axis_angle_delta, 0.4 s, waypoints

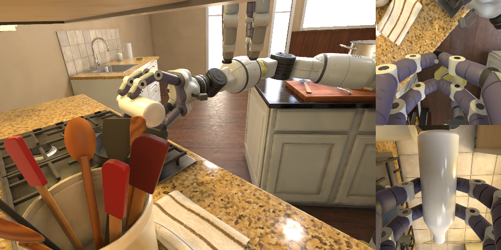R 1079 228 229, 65 76 0, 2 -2 100, 50, tips 30 -37 233, 29 39 233, -29 38 233, -29 -36 233. L 791 224 369, 0 0 -100, 0 -100 0, 1, tips 30 11 233, 29 -16 234, -29 -11 233, -29 9 233. Camera 847 767 427, 13 -90 -42, -99 -12 -4

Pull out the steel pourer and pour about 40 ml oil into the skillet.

right position: 0.0 0.0 0.1; rotation: -0.95 -0.30 -0.02 0.6; gripper: 3.5; thumb: 0.0 3.8 -1.5; index: 0.0 -5.4 -2.5; middle: 0.0 -5.4 -2.4; ring: 0.0 5.2 -2.4
left position: 0.0 0.0 0.0; gripper: 0.0; thumb: 0.0 -1.3 -0.6; index: -0.1 2.8 -1.4; middle: 0.0 2.4 -1.2; ring: 0.0 -2.4 -1.2
